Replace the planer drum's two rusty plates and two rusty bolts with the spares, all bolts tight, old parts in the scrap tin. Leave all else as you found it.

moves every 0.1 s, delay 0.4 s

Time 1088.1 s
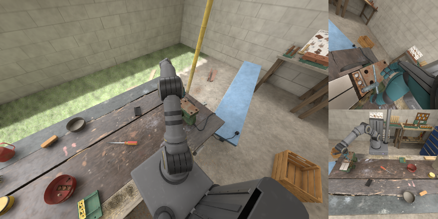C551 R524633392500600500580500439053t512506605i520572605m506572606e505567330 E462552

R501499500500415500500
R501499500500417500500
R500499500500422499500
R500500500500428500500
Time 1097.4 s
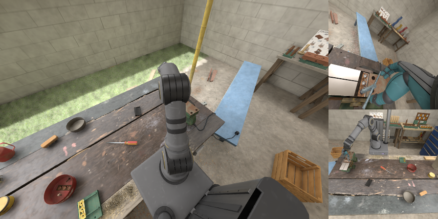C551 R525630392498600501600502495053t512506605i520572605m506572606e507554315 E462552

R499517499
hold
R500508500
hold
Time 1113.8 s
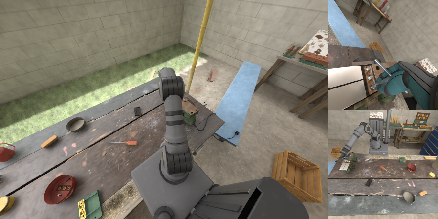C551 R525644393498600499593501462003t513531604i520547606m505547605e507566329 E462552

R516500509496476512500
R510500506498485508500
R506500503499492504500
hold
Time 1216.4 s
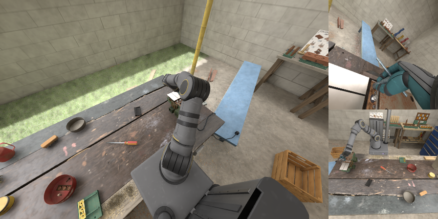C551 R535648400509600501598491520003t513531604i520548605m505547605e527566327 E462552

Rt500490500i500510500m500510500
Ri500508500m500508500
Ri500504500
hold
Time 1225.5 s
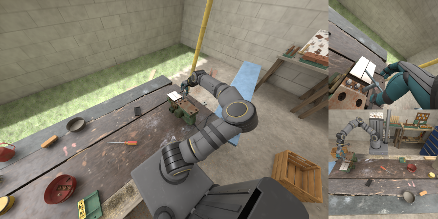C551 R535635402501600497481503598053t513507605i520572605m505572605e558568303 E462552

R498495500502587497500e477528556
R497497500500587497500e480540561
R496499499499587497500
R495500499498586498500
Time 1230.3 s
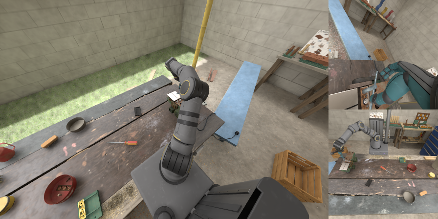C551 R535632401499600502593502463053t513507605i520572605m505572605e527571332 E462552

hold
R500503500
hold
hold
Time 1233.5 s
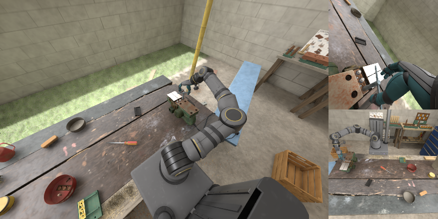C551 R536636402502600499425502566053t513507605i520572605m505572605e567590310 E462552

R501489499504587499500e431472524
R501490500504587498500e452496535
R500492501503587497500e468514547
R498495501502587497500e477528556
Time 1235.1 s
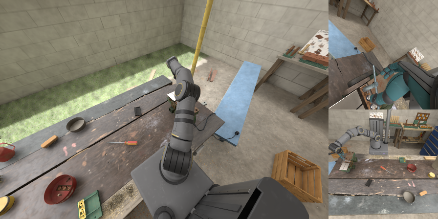C551 R535634400500600500580500440053t513507605i520572605m505572605e523578337 E462552

R500500499500415500500
R500500499499414500500e518464443
R500500499499414500500
R500501500500415500500e535491456
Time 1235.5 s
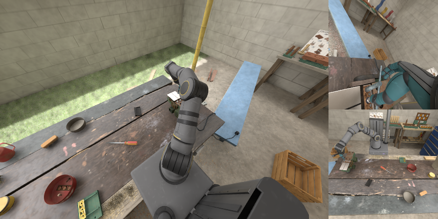C551 R535637401500600500599500484053t513507605i520572605m505572605e528569329 E462552

R500501501501418500500
R500499502502420501500
R502496504502422501500e589567482
R503494505503422502500
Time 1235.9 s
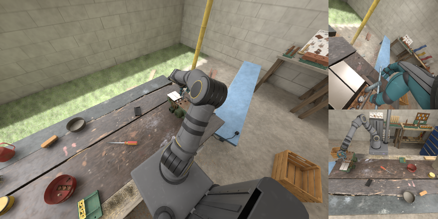C551 R536637401499600499575501566053t513507605i520572605m505572605e534557313 E462552

R504494505503420502500
R503496504502417503500
R501499503500415503500
R498501501500421503500
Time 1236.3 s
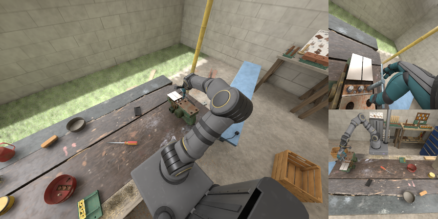C551 R535639401501600496499504600053t513507605i520572605m505572605e552563304 E462552

R497502500500442503500
hold
R497501499499485502500
R498501499
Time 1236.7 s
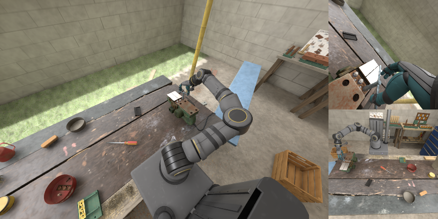C551 R536636402503600499425502566053t513507605i520572605m505572605e567589310 E462552

hold
hold
hold
R501498500500525499500e515495478
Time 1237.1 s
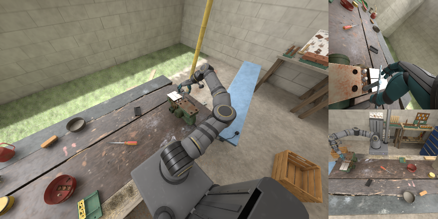C551 R535637402500600501403500523053t513507605i520572605m505572605e563597321 E462552

R501497500500550499500
R502493499500572499500
R501491497501581500500
R499490497502584501500e476414455
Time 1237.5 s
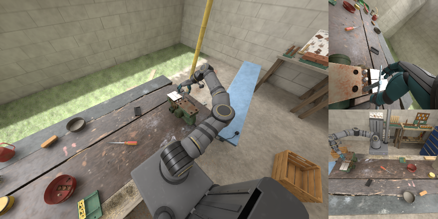C551 R535637402500600500402500521053t513507605i520572605m505572605e562597322 E462552

R498491496502585501500e443402472
R498492496502585501500e416406491
R499491496502585501500e406424505
R500490498503586500500e417453517
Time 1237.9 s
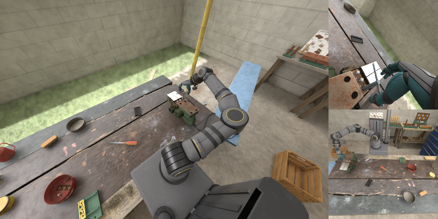C551 R536636402502600499431503572053t513507605i520572605m505572605e567588309 E462552

R501489499504587499500e438480528
R500491500504587498500e459503540
R499493501503587497500e473519551
R497496500501587497500e479533559
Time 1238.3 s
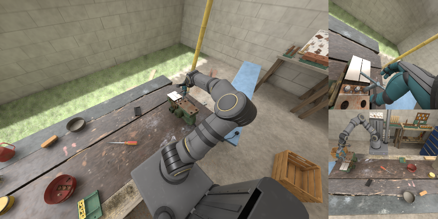C551 R535634401500600496511504599053t513507605i520572605m505572605e549560304 E462552

R496498499500587497500e479544563
R495500499498587498500e478555563
R495502499498582498500e477561558
R495506498498561498500
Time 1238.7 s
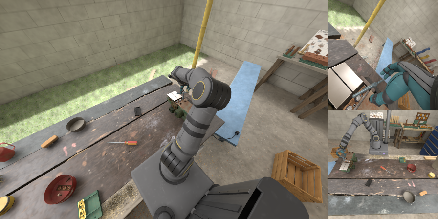C551 R536632401498600499585502553053t513507605i520572605m505572605e533557313 E462552

R496511498498537499500
R497515497
R499517498499502500500
R500514499499477500500
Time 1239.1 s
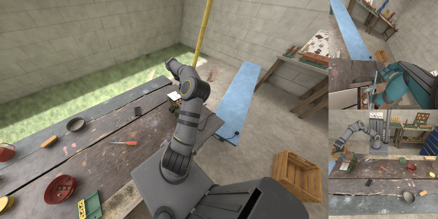C551 R535631401499600502594502467053t513507605i520572605m505572605e527570331 E462552

R501508500500451500500
R502503500500430500500e518450457
R502500498500420500500
R501499498499416499500
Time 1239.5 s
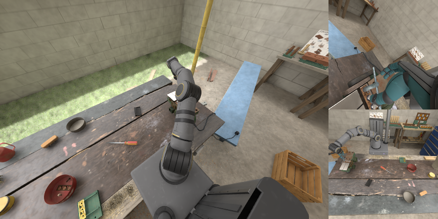C551 R535635400500600500580500439053t513507605i520572605m505572605e525579337 E462552

R500499499499414499500e518460441
R500500499499414499500
R500501500500414500500e528482451
R500501500500416501500
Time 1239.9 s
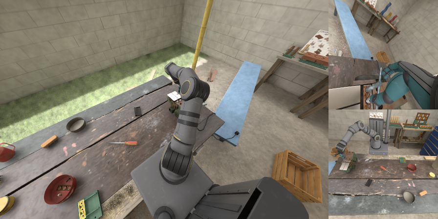C551 R536637401499600500600501492053t513507605i520572605m505572605e529567328 E462552

R500500501500419501500e564522468
R501498503502421501500
R502495505503422501500
R503493506503421502500
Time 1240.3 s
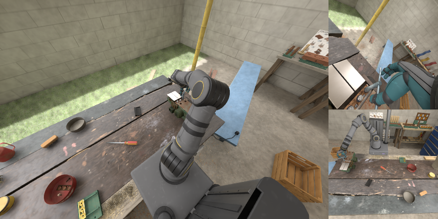C551 R536637401500600498568501573053t513507605i520572605m505572605e535556311 E462552

R503494505502419503500
R502497504501416503500e525589538
R500500502500415503500
R498502500500429504500
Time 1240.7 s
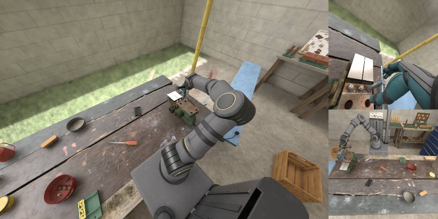C551 R535638401502600497491504600053t513507605i520572605m505572605e555566304 E462552

R497503499499453503500
R498502498499491502500
R500499499499530501500
R501496498500559500500e520469452
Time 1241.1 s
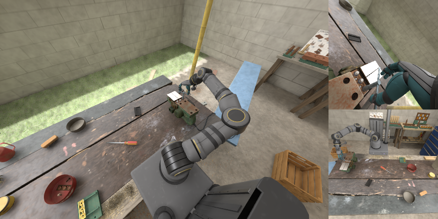C551 R536636402503600500419502559053t513507605i520572605m505572605e567592312 E462552

R501493498500576500500e511447445
R499491497501582501500
R498491496501585501500
R498492496501585501500
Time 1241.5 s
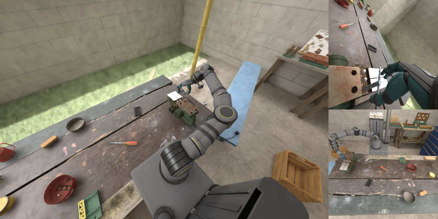C551 R535637402501600500406501534053t513507605i520572605m505572605e564596318 E462552

R499491496502585501500e407414500
R500490497503586500500e411441512
R501489499504587499500e430471524
R501490500504587498500e452495536
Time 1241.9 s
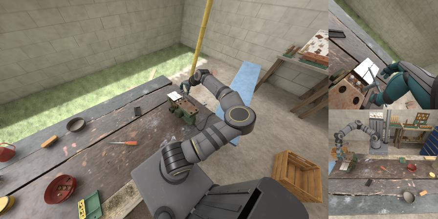C551 R536634402502600498460503591053t513507605i520572605m505572605e564577304 E462552

R500492501503587497500e468514547
R498495501502587497500e476528556
R496497500500587497500e479540561
R495499499499587497500e478550563
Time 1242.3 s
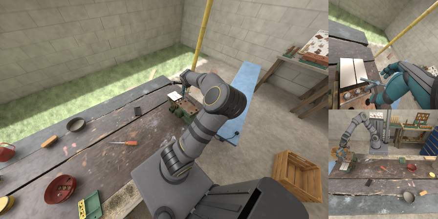C551 R535633400499600496545504589053t513507605i520572605m505572605e539556306 E462552

R495500499498586498500e476560561
R495504498498571498500e479556549
R495509498498546498500
R496514498498524499500
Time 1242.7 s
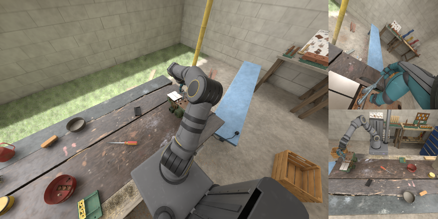C551 R536631401498600501598502520053t513507605i520572605m505572605e531561320 E462552

R498517498
R499516499
hold
hold
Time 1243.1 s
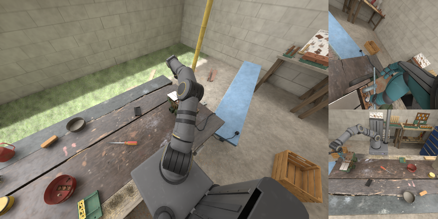C551 R535632401500600501584501445053t513507605i520572605m505572605e525576335 E462552

hold
hold
hold
R501500500500475500500
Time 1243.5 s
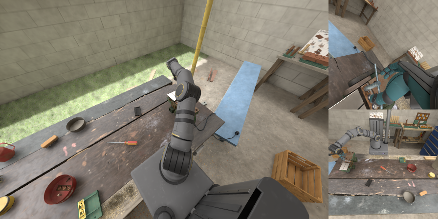C551 R534636400500600500579500439053t513507605i520572605m505572605e524580338 E462552

R502499500500450500500e514459470
R502499500500428500500
R502498499500419500500
R501499499500416500500e519451441
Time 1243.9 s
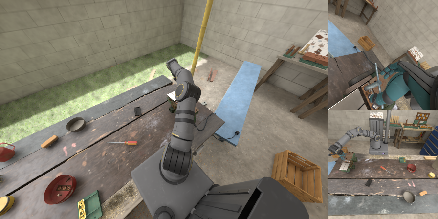C551 R534637400500600500579500439053t513507605i520572605m505572605e524580338 E462552

R501499499500415500500
R500500499500414500500e521470443
R500500499500414500500
R500501500500416500500e542498459
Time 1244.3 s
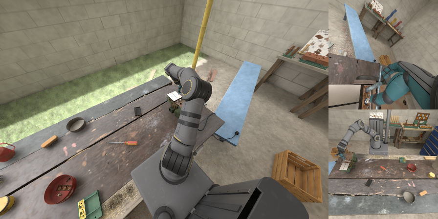C551 R535637401500600500600500503053t513507605i520572605m505572605e529567328 E462552

R500500501501418500500
R501498503502421501500
R502495505503422501500e589577486
R503493506503421502500
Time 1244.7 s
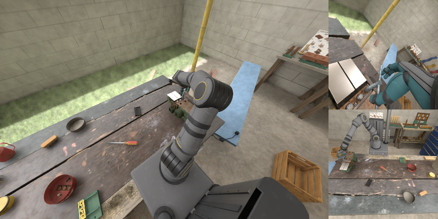C551 R536637401499600498560502580053t513507605i520572605m505572605e535556311 E462552

R504494505502419503500
R503497503501416503500
R500501502500415503500
R497502500500429503500
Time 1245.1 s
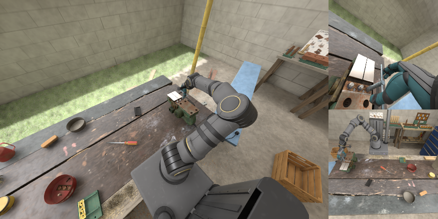C551 R535638401502600497481503598053t513507605i520572605m505572605e555566304 E462552

R496503499500453503500
R498501499500491502500e498509507
R500499499500530501500
R501496499499559500500
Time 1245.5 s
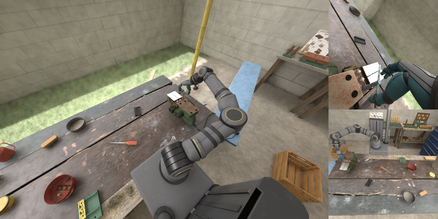C551 R536636402503600500414502550053t513507605i520572605m505572605e567591312 E462552

R501492498500576500500e510446445
R500491497500583501500
R499491496501585501500
R498492496501585501500
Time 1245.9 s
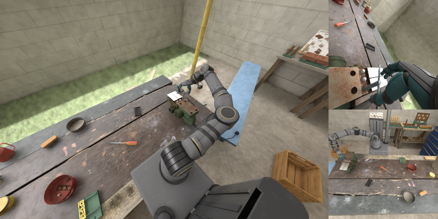C551 R535637402501600500409501541053t513507605i520572605m505572605e565597318 E462552

R499491496502585501500e408415499
R500490497503586500500e412441512
R501489499504587499500e431470524
R501490500504587498500e452494536
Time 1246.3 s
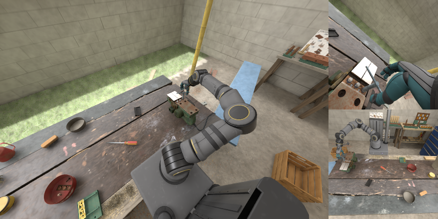C551 R535634402502600497470503595053t513507605i520572605m505572605e564577304 E462552

R500492501503587497500e468513547
R498495500502587497500e476528556
R497498500500587497500e479540561
R496500499499587497500
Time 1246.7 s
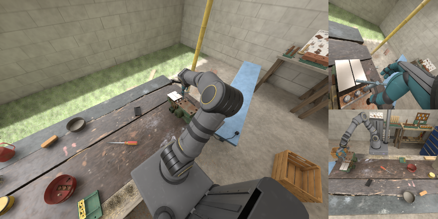C551 R535633400498600497555504583053t513507605i520572605m505572605e540556306 E462552

R495501499498586498500
R494504498498570498500
R495508498498546499500
R496513498498523499500
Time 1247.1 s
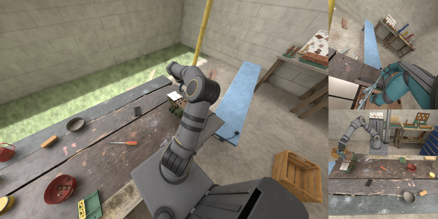C551 R536631401498600501600502509053t513507605i520572605m505572605e531561320 E462552

R498517498
R500515499499488500500e507496496
R501511500500461500500e514473479
R502504500500438500500e519455462
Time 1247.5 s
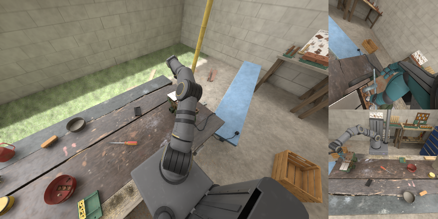C551 R535632401500600501582501443053t513507605i520572605m505572605e525576335 E462552

R501500499500423500500e520447450
R501499498500417500500
R501500499500415500500e519456441
R500500499500414500500
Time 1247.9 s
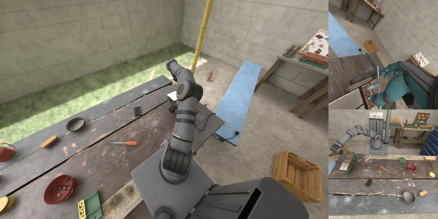C551 R535637401500600500590500456053t513507605i520572605m505572605e525577336 E462552

R500500499500414499500e523476448
R499500500500415500500
R500501501500418500500e554512465
R501499503501420500500
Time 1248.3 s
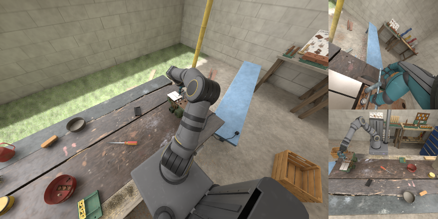C551 R536637401499600500593501538053t513507605i520572605m505572605e532561321 E462552

R502496504502422501500
R503494505503422502500
R503494505503420503500
R502496504502417503500e537594531
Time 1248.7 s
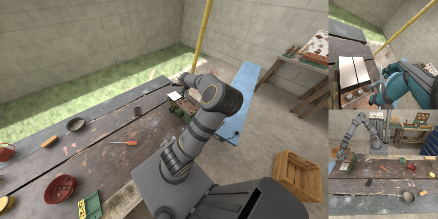C551 R535638400500600497530503595053t513507605i520572605m505572605e541557307 E462552

R501499503501415503500e507577551
R499502501500420503500
R497503499499442503500
hold
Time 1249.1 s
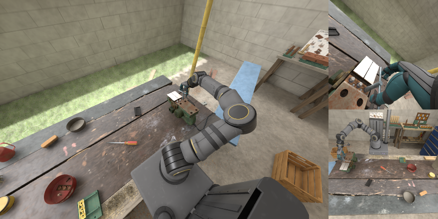C551 R535636402503600498451503587053t513507605i520572605m505572605e564577305 E462552

hold
hold
R499500500
hold
